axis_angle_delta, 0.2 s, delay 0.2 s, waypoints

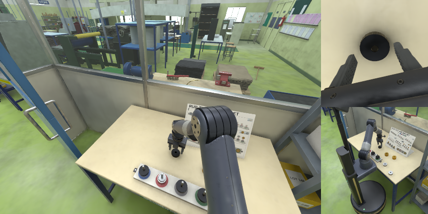R 484 259 46, -1 0 -100, 0 -100 0, 70. Base. Camera 22 186 753, 74 29 -61, 37 -93 0

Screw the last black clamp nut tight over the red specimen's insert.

position: 0.0 0.0 -0.4; rotation: -0.96 -0.20 0.20 0.1
base: 0.0 0.0 0.0
